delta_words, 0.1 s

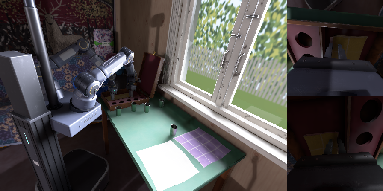R -86 632 1253, 0 100 0, 49 0 -87, 18. L -247 633 1163, 0 100 0, -49 0 87, 18. Base. Camera 669, 3 45 89, 100 -6 0

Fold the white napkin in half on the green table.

R up 11 tipaway 0 L up 11 tipaway 0 B500500500
